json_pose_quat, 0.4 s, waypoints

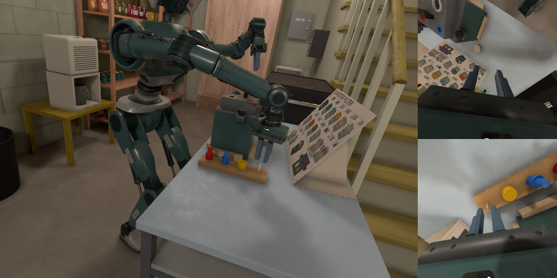R 622 -158 83, 0 0 -100, -100 1 0, 17. L 365 284 317, 29 -29 -91, -46 79 -40, 36. Base. Camera 828 -886 433, -46 80 -39, 83 54 13
{"right": {"position": [0.622, -0.158, 0.083], "rotation": [0.001, -0.704, 0.711, 0.002], "gripper": 0.017}, "left": {"position": [0.365, 0.284, 0.317], "rotation": [0.103, -0.265, 0.941, -0.182], "gripper": 0.036}, "base": [0.000, 0.000, 0.000]}

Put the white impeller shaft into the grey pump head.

{"right": {"position": [0.621, -0.158, 0.061]}, "left": {"rotation": [0.104, -0.264, 0.941, -0.182]}}
